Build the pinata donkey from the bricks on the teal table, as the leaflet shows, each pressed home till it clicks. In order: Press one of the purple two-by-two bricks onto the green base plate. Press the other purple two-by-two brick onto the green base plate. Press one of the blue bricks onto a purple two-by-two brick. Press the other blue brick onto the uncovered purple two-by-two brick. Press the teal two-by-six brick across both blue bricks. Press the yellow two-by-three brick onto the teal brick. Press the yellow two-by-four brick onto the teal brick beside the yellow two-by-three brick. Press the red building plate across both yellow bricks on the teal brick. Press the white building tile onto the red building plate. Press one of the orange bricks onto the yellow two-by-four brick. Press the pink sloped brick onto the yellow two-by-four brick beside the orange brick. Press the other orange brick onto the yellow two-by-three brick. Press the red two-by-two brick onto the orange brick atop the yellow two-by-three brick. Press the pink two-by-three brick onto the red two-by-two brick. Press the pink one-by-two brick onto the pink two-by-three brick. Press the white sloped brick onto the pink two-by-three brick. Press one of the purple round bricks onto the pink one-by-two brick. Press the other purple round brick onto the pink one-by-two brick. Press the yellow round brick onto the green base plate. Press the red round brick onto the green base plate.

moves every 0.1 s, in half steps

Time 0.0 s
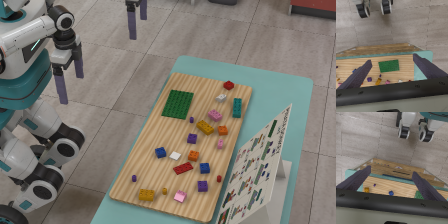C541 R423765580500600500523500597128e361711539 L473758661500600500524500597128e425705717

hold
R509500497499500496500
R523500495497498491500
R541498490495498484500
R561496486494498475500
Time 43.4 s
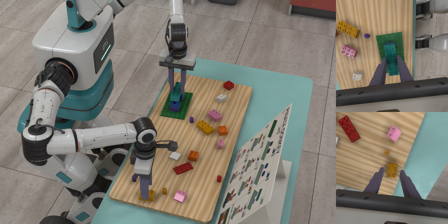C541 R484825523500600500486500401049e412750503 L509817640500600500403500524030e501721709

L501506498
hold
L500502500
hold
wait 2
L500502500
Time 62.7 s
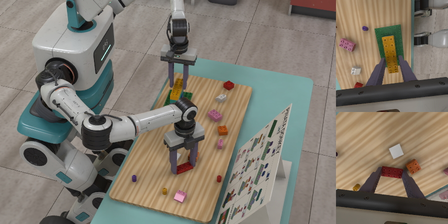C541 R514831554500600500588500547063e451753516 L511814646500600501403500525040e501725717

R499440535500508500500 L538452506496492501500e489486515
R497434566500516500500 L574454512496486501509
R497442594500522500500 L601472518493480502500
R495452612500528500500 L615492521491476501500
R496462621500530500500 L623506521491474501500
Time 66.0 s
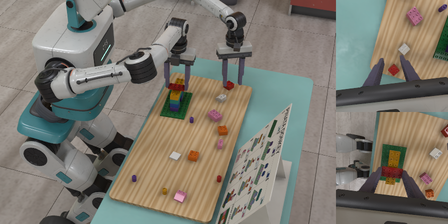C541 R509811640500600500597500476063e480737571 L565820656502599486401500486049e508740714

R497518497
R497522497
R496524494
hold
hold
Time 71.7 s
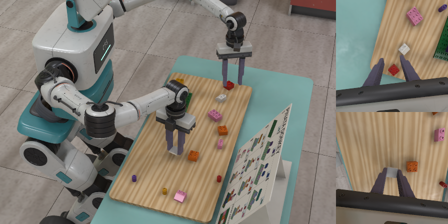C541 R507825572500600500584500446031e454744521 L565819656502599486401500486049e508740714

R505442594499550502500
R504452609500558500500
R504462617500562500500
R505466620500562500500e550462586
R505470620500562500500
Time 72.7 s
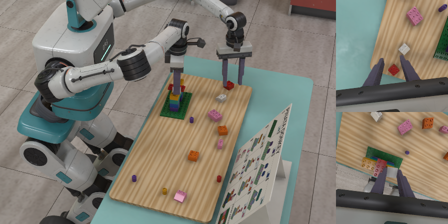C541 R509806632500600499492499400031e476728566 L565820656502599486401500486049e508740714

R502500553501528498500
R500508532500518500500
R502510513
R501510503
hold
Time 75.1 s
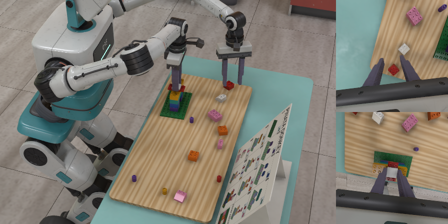C541 R509810640501600501477501403031e478730572 L564819656502599486401500486049e508740714

hold
R497514497
R498502499
R498500499
R500500500497500501510
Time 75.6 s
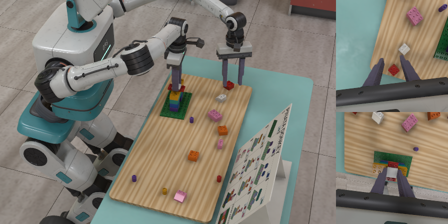C541 R509810640500600500477500403031e478730572 L565820656502599486401500486049e508740714

hold
hold
hold
hold
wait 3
R500498500
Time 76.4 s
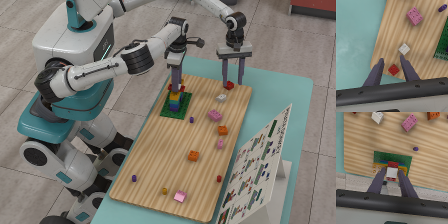C541 R509810640500600500477500403041e478730573 L565820656502599486401500486049e508740714

R500482494500502500500
R500468481501508498500 L499500496
R502472444501526498500 L495498482
R503486406499544497508e471472427 L490496459
R504498384499552497500e463474414 L482498427
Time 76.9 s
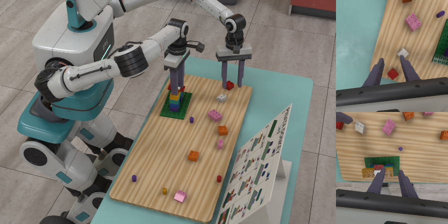C541 R510805625502600499454500411041e474725563 L563819649502599486401500486049e509740712

R503502375497556497500 L475502403
R504506373497558497500 L470506385
R504510373497558497500 L468508378
R504512373494558498500 L468508378
R503512375494558498500 L470510385
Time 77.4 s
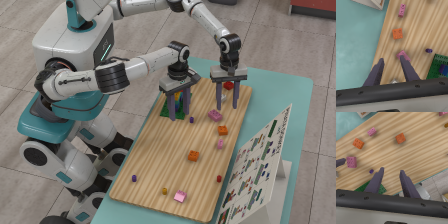C541 R511807591503600495415500448049e462722540 L555821618501599487401499486049e510742689

R503512375494558498500 L474510399
R501514374494558500500 L478512419
R501516374494556500500e461506458 L486512445
R501518374496556501500e464520455 L494514467
R501518376496556501500e469536454 L499510485
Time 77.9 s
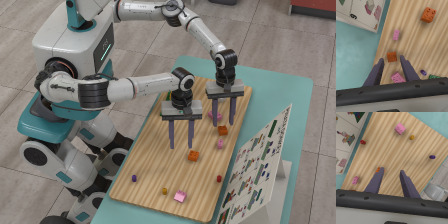C541 R512811556500600491400500500049e450726526 L551824601501599487401500486049e507747671

R501522376494556500500e473548455 L499506496
R499526380494554500500e478542463
R499530386493552502500e484540472 L502500501
R498536403495542503500e490542478
R496538427497530501500
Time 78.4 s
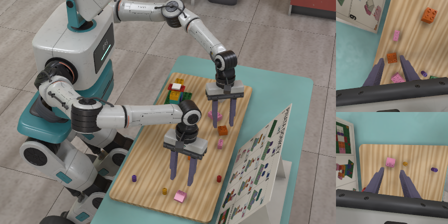C541 R512820526493599489411499545049e445738516 L552825601502599486401500486049e507748671

R497536457498518499500
R498530480
R498518493
hold
hold
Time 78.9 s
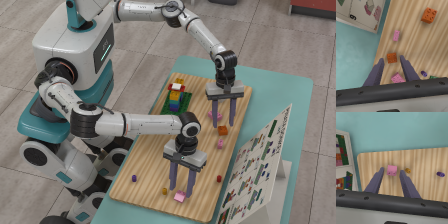C541 R511825522493599488413500549049e444741515 L552825601502599486401500486049e507748671

hold
L500514500500498500500
L499528502500496500500
L497530501
L500522500
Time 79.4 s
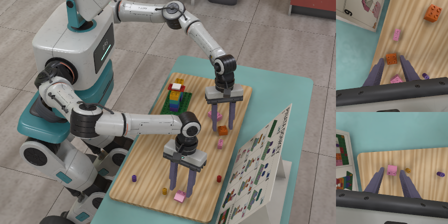C541 R511825522493599488413500549049e444741515 L551829601502599486401500484049e508750671

L500512500
hold
hold
L500500500500500500471
hold
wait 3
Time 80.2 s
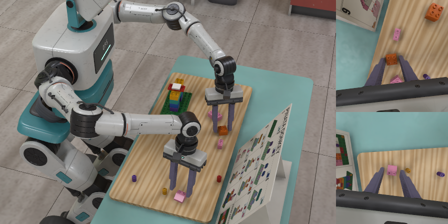C541 R511825522493599488413500549049e444741515 L551831601502599486401500484033e508750671

hold
hold
hold
L501480504
L496456511e499464515
L479434533500506500500
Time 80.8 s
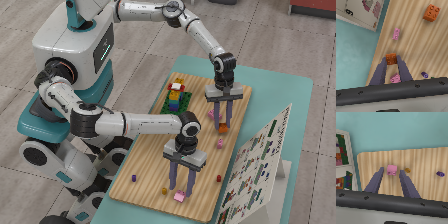C541 R511825522493599488413500549049e444741515 L551826602502599486401500484030e508747673

L458426558500512500500
L438430579500518500500
L426442591501522503500
L417454599501522503500
L415460600501524503500
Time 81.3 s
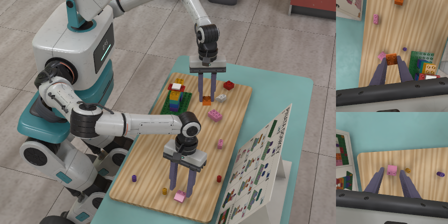C541 R511825522493599489413500549049e444741515 L534809623501599486400501501030e506729701

L415466599501524503500e468470610
L418472595503524503500e465480602
L428484586503522503500e467492588
L439496571501518503500
L460510546501512503500
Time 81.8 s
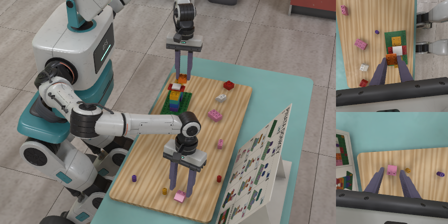C541 R511825522493599489413500549049e444741515 L514803646498599486402501521030e497725728

L482520524
L493520508
L497512501
L500506500
hold
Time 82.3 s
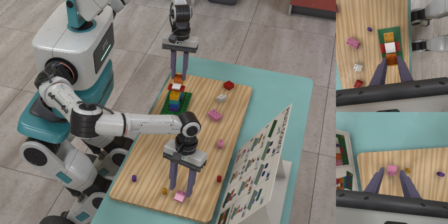C541 R511825522493599488413500549049e444741515 L511807649497599487403500523030e497727730

hold
L500502500
hold
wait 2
L499502497
L499502496
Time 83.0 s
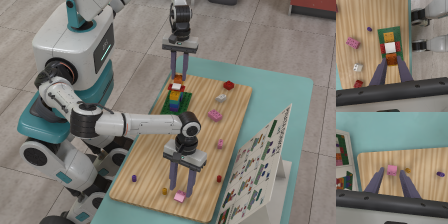C541 R511825522493599488413500549049e444741515 L511808649497599487403500523030e497727730

L499504496
L501504498
L500506500
L500506500
L500506500
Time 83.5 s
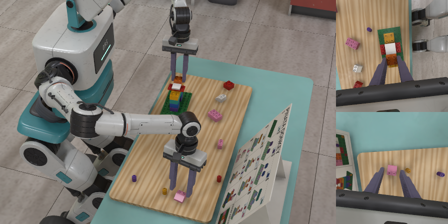C541 R511825522493599488413500549049e444741515 L511809648497599487403500523030e498727729

L500504500
L500504500
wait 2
L499512502
L499518504
L498522506
L498522506
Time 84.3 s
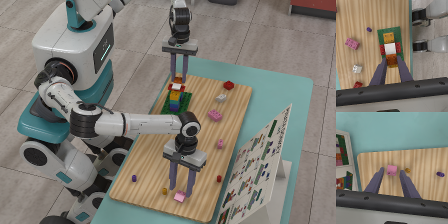C541 R511825522493599488413500549049e444741515 L511810648497599486403501523030e498728730

L498524506
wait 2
R503514499 L499512504
R503526499 L499502502
R501528498 L500500500
R500520500
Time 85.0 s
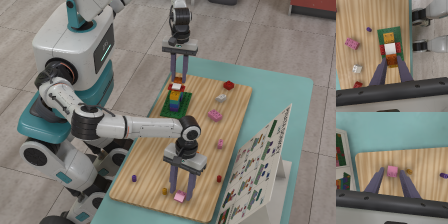C541 R511829522493599488413499549049e445743515 L511810648497599486403500523030e498728730

R500512500
hold
hold
R500500500500500500472 L500500500500500500510
hold
hold
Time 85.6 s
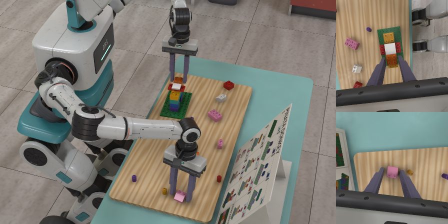C541 R511831522493599488413500549049e445743515 L511810648497599486403500523040e498728730

hold
hold
hold
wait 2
R501480503 L501480504
R503456509500498500500 L510460509502496501500e487482506
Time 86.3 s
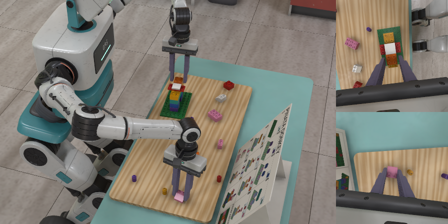C541 R512829522493599488413500549030e445743515 L511808649497599486403500523040e497728730

R505430529500486500500 L544456521504478499500e488480504
R509418551500472500500 L582470533506458500509e493488502
R511424577499452502500 L606492541508444501500
R509438595499434502500 L617510540508438501500
R506452603500424500500 L620524539510436501500
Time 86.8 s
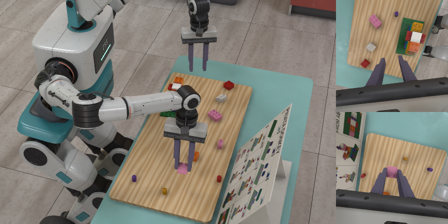C541 R513810538497599486401500516030e447734519 L533802657500600492401499484044e497726729

R505462607502420501500 L618536539510436501500
R506470609502418501500e524476529 L612548537508440501500
R506472611502418501500 L601558533508444501500
R505474613502418501500 L574566524506458500500
R503480613502416501500 L548570514504474499500
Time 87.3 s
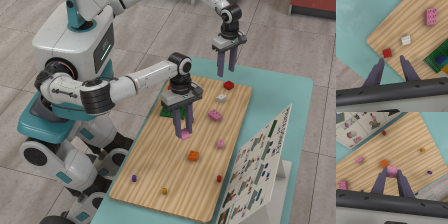C541 R514801568508599488418500442030e453728527 L560815667499600499423499436049e506734717

R503482613502416501500 L523560506503488499500e516540490
R503482613502416501500 L508542501
R501484614502416501500 L502520501
R501488614502416501500 L500506500
R501488612502416501500
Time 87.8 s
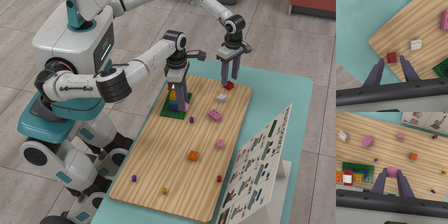C541 R514796599513599497485499401030e464728539 L563825668500600500426500432049e508740716

R501490612502416501500e538504557
R499492613503414499500e536504562
R499494613503414499500
R499498613502414501500
R499502613500416500500
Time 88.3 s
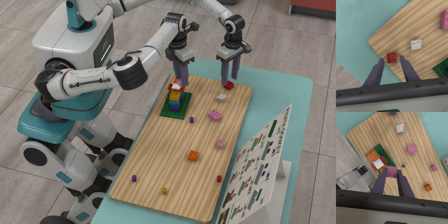C541 R514794630510599508561500421030e475730557 L563825668500600500426500432049e508740716

R497508611501416498500
R498518602503420499500
R499534582503436499500
R498546558503456499500
R498544531501476498500
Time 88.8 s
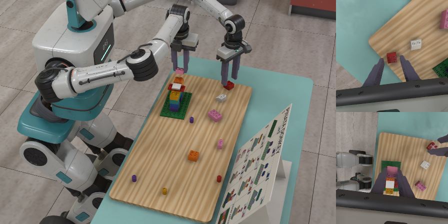C541 R513801655503599513596500473030e481739577 L563825668500600500426500432049e508740716

R501536511
R502524501500498500500
R501512498
R501504498
R500502500
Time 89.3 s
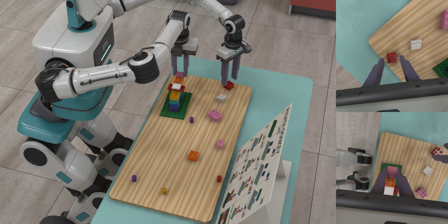C541 R513807656503599513597500477030e482742578 L563825668500600500426500432049e508740716

R500502500
hold
hold
hold
R499502496
R498504493
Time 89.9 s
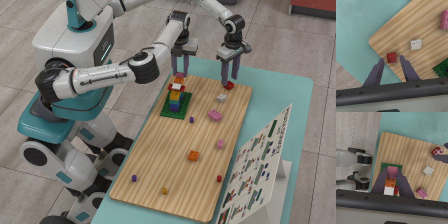C541 R513807656503599513597500477030e482742578 L563825668500600500426500432049e508740716

R497504495
R498504499
R500504500
R500506500
R500506500
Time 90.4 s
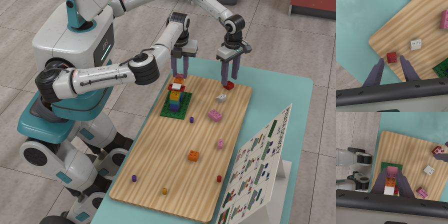C541 R513809655503599513597500477030e482742577 L563825668500600500426500432049e508740716

R500506500
R500504500
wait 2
R499512497
R497518497
R497516497
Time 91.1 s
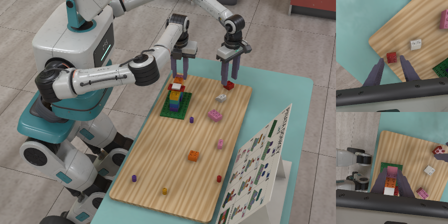C541 R512810655504599514597500477030e482743576 L563825668500600500426500432049e508740716

hold
hold
R499508497
R498502499
R498500499
R498500499499500502510
